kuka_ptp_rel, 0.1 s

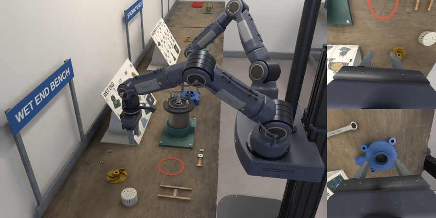R joints 41 33 18 101 -40 45 -83, 423 -407 80, 0 0 -100, -99 10 0, 76. L joints -4 52 5 68 -26 65 16, 595 164 140, 0 0 -100, 6 100 0, 52. Torso joints 527. Base. Camera 269 1134 888, 17 -84 -52, -98 -18 -3

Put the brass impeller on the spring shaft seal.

L: PTP_REL {A1 2.16, A2 2.64, A3 -0.21, A4 -3.29, A5 0.00, A6 -0.25, A7 -2.54}
